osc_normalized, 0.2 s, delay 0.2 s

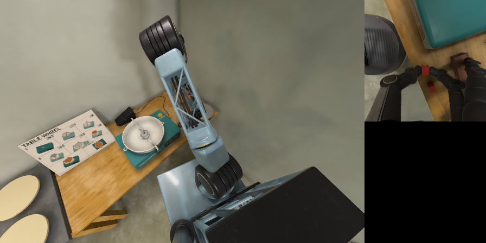R 472 -78 763, 8 20 -98, 100 -5 8, 12, tips 0 -19 175, 30 100 174, 0 17 177, -30 115 164. Camera 8 174 1627, 54 -23 -81, -40 -92 0

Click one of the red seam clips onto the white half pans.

[0.052, 0.051, 0.187, -0.044, -0.058, 0.159, 1.00, 0.000, 0.000, 0.000, 0.000, 0.000, 0.000, 0.000, 0.000, 0.000, 0.000, -0.029, 0.018]
